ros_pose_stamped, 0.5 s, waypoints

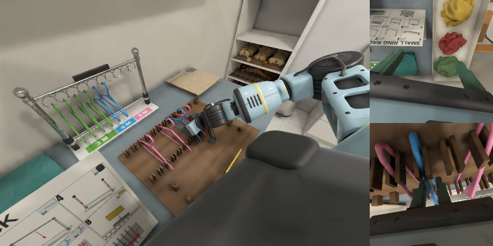R 529 -314 44, 63 15 -77, -22 98 1, 21. L 314 443 461, 0 0 -100, 0 100 0, 110. Base. Head -37 47. Camera 188 -48 539, 54 -41 -73, -61 -80 0
right_pose: {position: {x: 0.5295, y: -0.3141, z: 0.0438}, orientation: {x: -0.103, y: 0.934, z: 0.042, w: 0.340}}
right_gripper: {position: 0.0206}
left_pose: {position: {x: 0.3143, y: 0.4432, z: 0.4614}, orientation: {x: 0.000, y: 1.000, z: 0.000, w: 0.002}}
left_gripper: {position: 0.1100}
base: {forward: 0.0000, left: 0.0000, turn_left: 0.000}
head: {pan: -0.651, tilt: 0.819}

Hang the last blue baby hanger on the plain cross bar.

right_pose: {position: {x: 0.5297, y: -0.3140, z: 0.0511}, orientation: {x: -0.103, y: 0.934, z: 0.042, w: 0.340}}
right_gripper: {position: 0.0000}
left_pose: {position: {x: 0.3144, y: 0.4433, z: 0.4613}, orientation: {x: 0.000, y: 1.000, z: 0.000, w: 0.002}}
